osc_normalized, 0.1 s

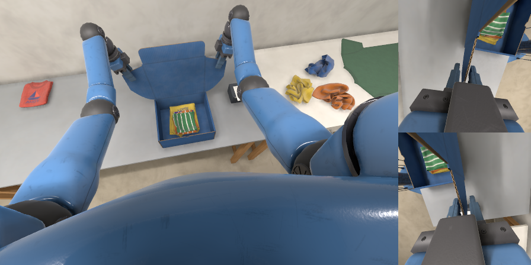R 701 -235 1129, 0 27 -96, 100 -2 0, 25. L 706 192 1129, 0 -26 -97, -100 2 0, 24. Base. Camera 88 -12 1734, 39 -8 -92, -20 -98 0

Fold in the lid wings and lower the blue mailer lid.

[0.000, 0.000, 0.000, 0.000, 0.000, 0.000, 0.53, 0.000, 0.000, 0.000, 0.000, 0.000, 0.000, 0.55, 0.000, 0.000, 0.000]
